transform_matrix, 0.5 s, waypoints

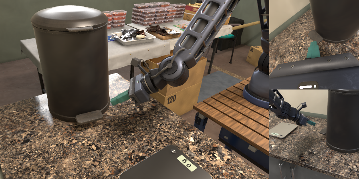R 325 727 117, 53 64 -56, 77 -64 0, 0. Camera -191 1058 537, 67 -54 -52, -61 -79 4
matrix: 0.352 0.772 0.529 0.325 0.430 -0.635 0.641 0.727 0.831 0.002 -0.556 0.117; gripper: 0.000

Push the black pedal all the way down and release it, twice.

matrix: 0.353 0.772 0.529 0.369 0.430 -0.635 0.641 0.780 0.831 0.001 -0.556 0.081
